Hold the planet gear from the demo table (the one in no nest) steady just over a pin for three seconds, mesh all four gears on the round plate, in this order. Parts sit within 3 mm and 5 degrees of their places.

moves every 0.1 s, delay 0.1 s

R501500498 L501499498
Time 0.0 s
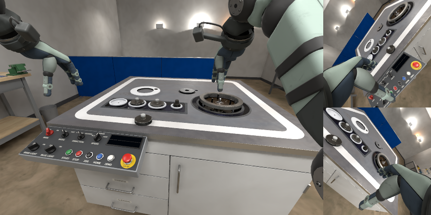C525 R544529349500600500523500597081t513490603i518589604m503590605r489590602e552531270 L438529341500600500477500403080t513510603i518411604m503411605r489410602e437518266

R501499498 L501498498
R501495498e500496501 L501495499e500496502
R500490498e500490500 L501490499e501490502
R501484498e500484500 L501484498e502484502
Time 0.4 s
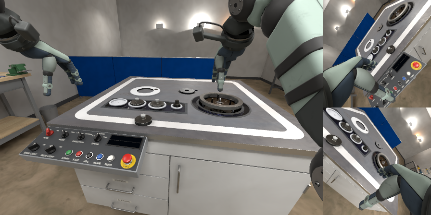C525 R544529349500600500523500597081t513490603i518589604m503590605r489590602e552531270 L438529341500600500477500403080t513510603i518411604m503411605r489410602e437518266

R501481498e500482501 L501480498e501481501
R501476498e500482504 L501476499e497480502
R501473499e498486508 L501472499e493481503
R501474499e498485507 L500473499e494481503
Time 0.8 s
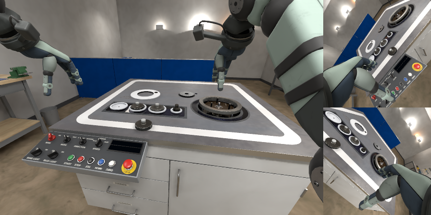C525 R545527349500600500523500597081t513490603i518589604m503590605r489590602e552532271 L438528341500600500477500403080t513510603i518411604m503411605r489410602e435518267

R500476499e498483505 L500474499e496480502
R501477498e499481502 L501476498e499479502
R501479497e501478500 L501478498e502478501
R501479497e501477499 L501479498e502478501
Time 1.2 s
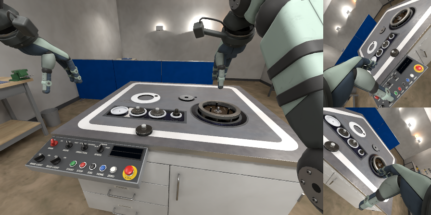C525 R544527349500600500523500597081t513490603i518589604m503590605r489590602e551533272 L438527341500600500477500403080t513510603i518411604m503411605r489410602e435518267

R502478498e500479501 L501477498e500479502
R501477498e499481503 L501476499e498479503
R500478498e500479501 L501478499e500479502
R501478498e500479501 L501478499e500479502
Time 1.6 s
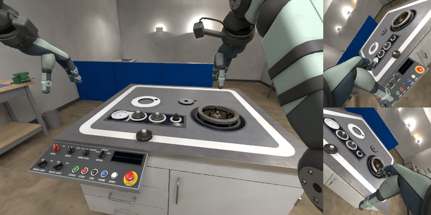C525 R544527349500600500523501597081t513490603i518589604m503590605r489590602e551533272 L438527341500600500477500403080t513510603i518411604m503411605r489410602e435518267

R502478498e501478500 L501478498e501478501
R502478498e500479501 L501477498e500478501
R501479498e501478500 L501478498e502478501
R500478498e500480502 L501477498e499479502
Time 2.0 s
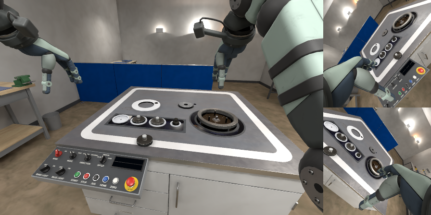C525 R545527349500600500523500597081t513490603i518589604m503590605r489590602e551533272 L438527341500600500477500403080t513510603i518411604m503411605r489410602e435518266

R501477498e500479502 L501476499e499479502
R501478498e500478500 L501477499e500478502
R501478498e500478500 L501477498e501478502
R501478497e501478500 L502477498e501478502
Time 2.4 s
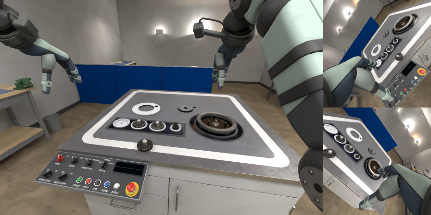C525 R545527349500600500523501597081t513490603i518589604m503590605r489590602e551533272 L438527341500600500477500403080t513510603i518411604m503411605r489410602e435518266

R501478497e501478501 L501477498e500478502
R501478498e500478501 L501477498e500478502
R501478498e500478500 L501478498e501478501
R501481498e502476498 L501481498e504478501
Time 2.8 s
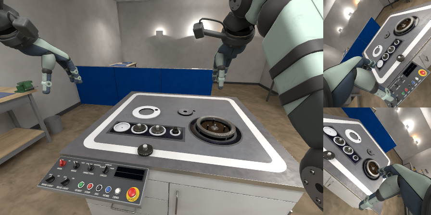C525 R544527349500600500523501597081t513490603i518589604m503590605r489590602e551533271 L438527341500600500477500403080t513510603i518411604m503411605r489410602e435518266

R502485497e503474494 L501485498e508478501
R502490497e502482496 L501489498e506485501
Re501493499 L502494498e502494501
hold
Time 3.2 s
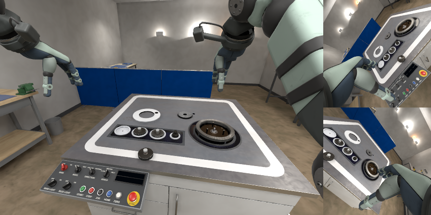C525 R545529349500600500523500597081t513490603i518589604m503590605r489590602e552531270 L438529341500600500477500403080t513510603i518411604m503411605r489410602e437518266

R500500499
hold
hold
hold
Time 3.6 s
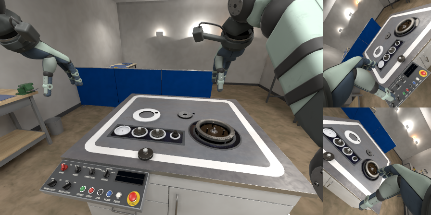C525 R544529349500600499523501597081t513490603i518589604m503590605r489590602e552532270 L438529341500600500477500403080t513510603i518411604m503411605r489410602e437518266

B503500502
B508500505
B515501510
B522501514
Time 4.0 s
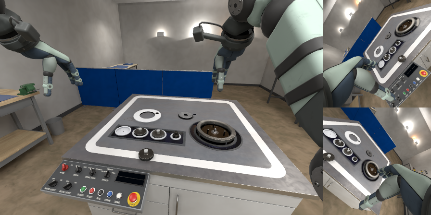C525 R545528349500600500523500597081t513490603i518589604m503590605r489590602e552532272 L438529342500600501477501403080t513510603i518411604m503411605r489410602e437518268

B529502519
B535502523
B541503527
B546503530
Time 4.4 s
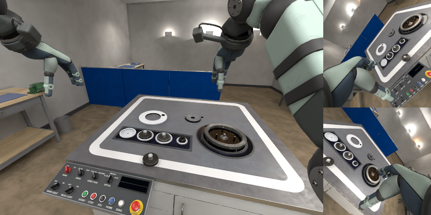C525 R545529349500600500523500597081t513490603i518589604m503590605r489590602e552532271 L438529342500600500477500403080t513510603i518411604m503411605r489410602e437518267

B550504533
B553504535
B556504537
B557504537
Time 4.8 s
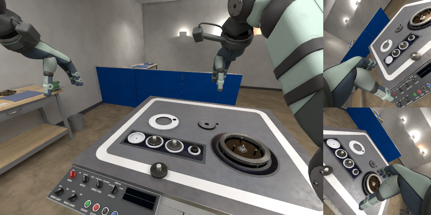C525 R544529349500600500523500597081t513490603i518589604m503590605r489590602e552532270 L438529342500600500477500403080t513510603i518411604m503411605r489410602e437518267

B559505538
B559505539
B557505538
B556504537
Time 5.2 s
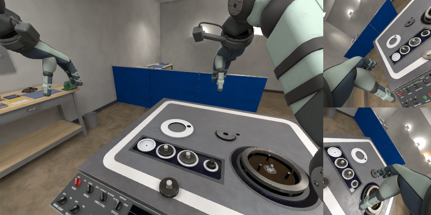C525 R544529349500600499523501597081t513490603i518589604m503590605r489590602e552532269 L438529341500600500477500403080t513510603i518411604m503411605r489410602e437517266

B554504535
B550503533
B546503530
B541503526
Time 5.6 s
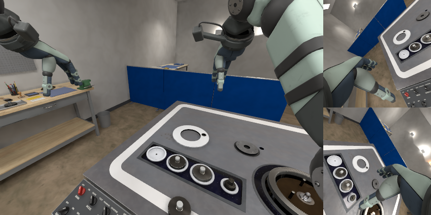C525 R544529349500600499523501597081t513490603i518589604m503590605r489590602e552531269 L438529341500600500477500403080t513510603i518411604m503411605r489410602e437517265

B536503523
B530502520
B523501516
B517501511
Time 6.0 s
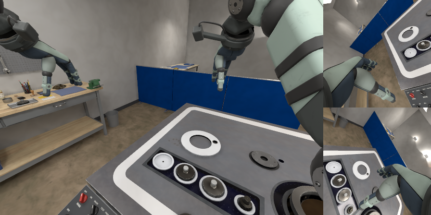C525 R544528348500600499523501597081t513490603i518589604m503590605r489590602e552531269 L438529341500600500477500403080t513510603i518411604m503411605r489410602e437517265

B509500506
hold
hold
hold
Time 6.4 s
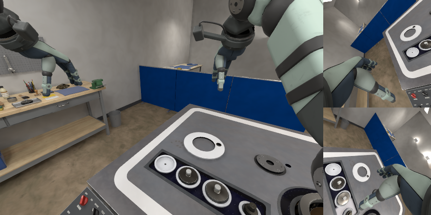C525 R544528348500600500523500597081t513490603i518589604m503590605r489590602e552531269 L438529341500600500477500403080t513510603i518411604m503411605r489410602e437517265

hold
hold
hold
hold
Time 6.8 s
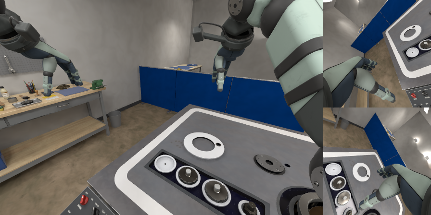C525 R544529349500600500523501597081t513490603i518589604m503590605r489590602e552532270 L438529341500600500477500403080t513510603i518411604m503411605r489410602e437518266

hold
hold
hold
hold
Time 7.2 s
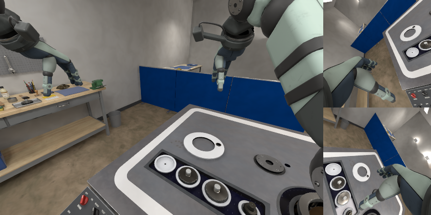C525 R544528349500600500523500597081t513490603i518589604m503590605r489590602e552532270 L438529341500600500477500403080t513510603i518411604m503411605r489410602e437518266

Ri499500500m500496500r500499500
Ri498500500m500476497r500485501
Ri496500500m501455480r501459492
Ri496500500m502456466r502448467
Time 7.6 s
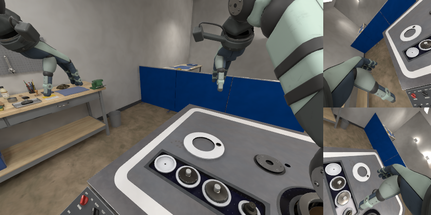C525 R544529349500600500523500597074t513490603i516589604m504563600r490571602e552532270 L438529341500600500477500403080t513510603i518411604m503411605r489410602e437518266

Rm501474463r502464457
Rm501491476r502485467
hold
Rr500499494
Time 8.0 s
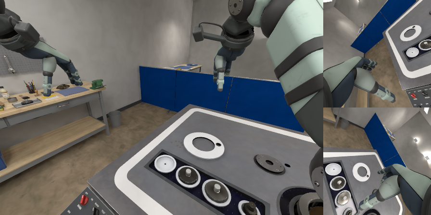C525 R544529349500600500523500597060t513490603i513588604m505537563r492533560e552532270 L438529341500600500477500403080t513510603i518411604m503411605r489410602e437518266

Rr500500496
R501501498r500501497
R500503500500499501500
R499506502500498502500e500500500
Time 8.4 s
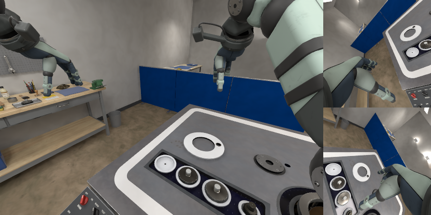C525 R544529349499600500522501597060t513489603i513588604m505537563r492534556e552532270 L438529341500600500477500403080t513510603i518411604m503411605r489410602e437518266

R499510504499496502500e500499499
R498514506499495503500e500498498
R496518508499494504500e501498499
R495522509499494505500e501498498
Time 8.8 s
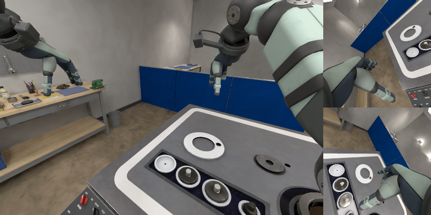C525 R543534353495600498516503599060t513489603i513588604m505537563r492534556e552530269 L438529341500600500477500403080t513510603i518411604m503411605r489410602e437518266

R494526510499493505500e501497498
R493530510499493505500e501497497
R491533508499492506500e501496496
R490537506500492506500
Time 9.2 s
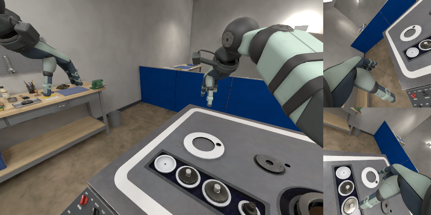C525 R539547357488599495505506600060t513489603i513588604m505537563r492534556e553529267 L438529341500600500477500403080t513510603i518411604m503411605r489410602e437517266

R489541504500492505500
R489544500501492505500
R488547496501493504500e503495493
R488548491501493503500e504494492
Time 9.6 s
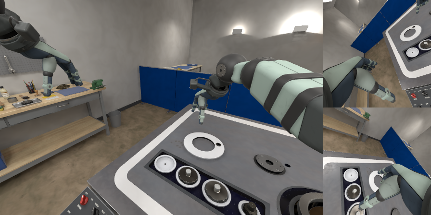C525 R533565358482598494493505600060t513489603i513588604m505537563r492534556e553526263 L438529341500600500477500403080t513510603i518411604m503411605r489410602e437518266

R488549486501493502500e503495494
R489550482502493501500e502496494
R490549477502493500500e502496494
R491548473502493498500e502496494
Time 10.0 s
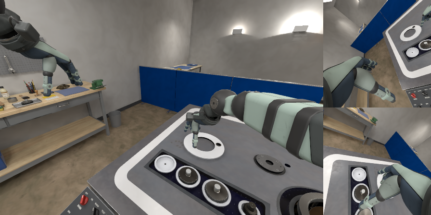C525 R528586352481598494483503598060t513489603i513588604m505537563r492534556e554524260 L438529341500600500477500403080t513510603i518411604m503411605r489410602e437518266

R492546469502494497500e502496494
R494544466502494497500e502496494
R496540464502494496500e501497494
R497536463502493495500e501497494
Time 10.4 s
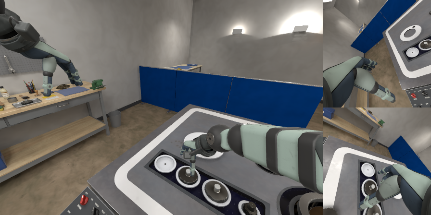C525 R525605339486599496474501597060t513489603i513588604m505537563r492534556e555522257 L438529341500600500477500403080t513510603i518411604m503411605r489410602e437518266

R499532463502493495500e501497495
R500527465502494495500e501497495
R501524466502494495500e501498496
R502520469502495495500e501498497
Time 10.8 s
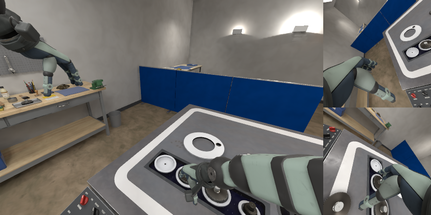C525 R525617325494600498465500594060t513489603i513588604m505537563r492534556e555521254 L438529341500600500477500403080t513510603i518411604m503411605r489410602e437518266

R503516473501495496500e501498497
R502512478501496497500e501499498
R502508484501497498500e501500498
R502504489501498498500e500500499
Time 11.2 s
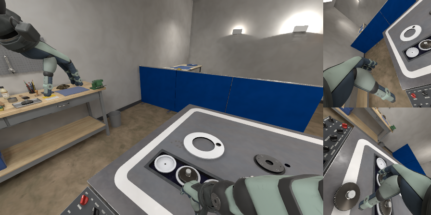C525 R526622316499600500460500592060t513489603i513588604m505537563r492534556e555520253 L438529341500600500477500403080t513510603i518411604m503411605r489410602e437518267

R502502494
hold
hold
hold
hold
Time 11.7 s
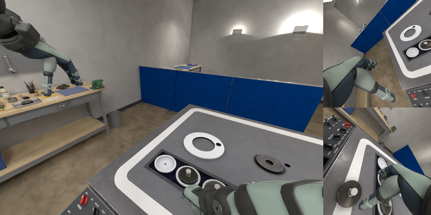C525 R526623314500600500459500591060t513489603i513588604m505537563r492534556e555520253 L438529341500600500477500403080t513510603i518411604m503411605r489410602e437518266

R501499498
hold
R501499498
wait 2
R501510499t500503501i500496501
R501521498t500507501i500493501
R500530498t500510501i500491500
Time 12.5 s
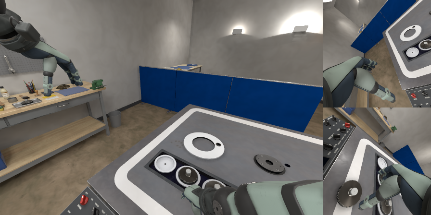C525 R526626314500600500459500591057t513491604i513584606m505537563r492534556e555522256 L438529341500600500477500403080t513510603i518411604m503411605r489410602e437518267

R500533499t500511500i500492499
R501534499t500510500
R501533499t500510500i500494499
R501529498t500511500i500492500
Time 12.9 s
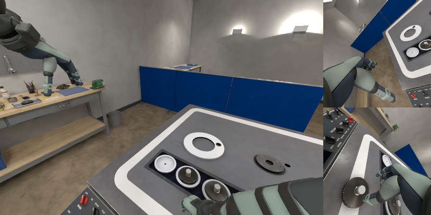C525 R526639314500600500459500591038t513504604i513573605m505537563r492534556e553529267 L438529341500600500477500403080t513510603i518411604m503411605r489410602e437518266

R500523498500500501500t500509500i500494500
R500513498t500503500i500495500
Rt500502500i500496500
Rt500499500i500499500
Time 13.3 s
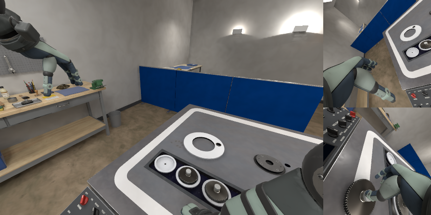C525 R526648314499600500459500591026t513513605i513566605m505537563r492534556e553534273 L438529341500600500477500403080t513510603i518411604m503411605r489410602e437518266

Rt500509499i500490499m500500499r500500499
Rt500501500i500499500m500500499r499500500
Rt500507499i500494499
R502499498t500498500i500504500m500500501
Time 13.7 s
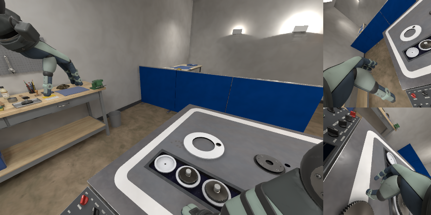C525 R526648314499600500459500591019t513517604i513561605m505537562r491534555e553534273 L438529341500600500477500403080t513510603i518411604m503411605r489410602e437518266

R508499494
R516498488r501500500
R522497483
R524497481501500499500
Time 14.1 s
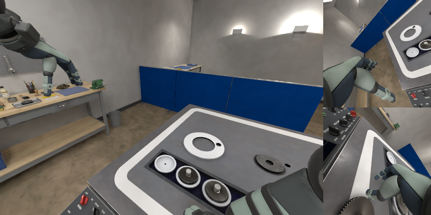C525 R530647311499600500459500591022t513516604i513563605m505537563r492534556e559533271 L438529341500600500477500403080t513510603i518411604m503411605r489410602e437518266

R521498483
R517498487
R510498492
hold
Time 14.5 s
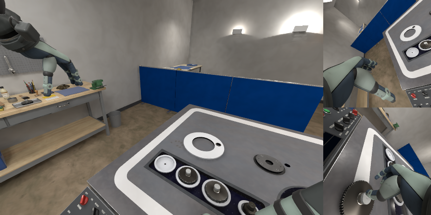C525 R538646305500600501459500591022t513515604i513564605m505537563r492534556e565532269 L438529341500600500477500403080t513510603i518411604m503411605r489410602e437518266

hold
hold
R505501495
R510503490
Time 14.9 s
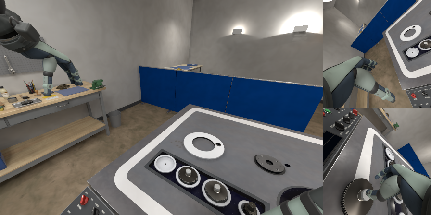C525 R538646305500600500459500591022t513515604i513564605m505537563r492534556e566532269 L438529341500600500477500403080t513510603i518411604m503411605r489410602e437518266

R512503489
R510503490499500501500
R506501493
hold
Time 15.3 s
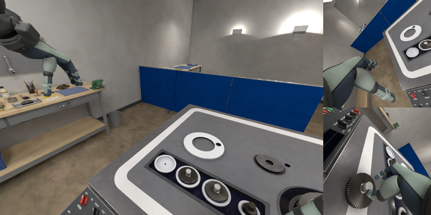C525 R542648301500600500459500591022t513515604i513564605m505537563r492534556e571533269 L438529341500600500477500403080t513510603i518411604m503411605r489410602e437518266

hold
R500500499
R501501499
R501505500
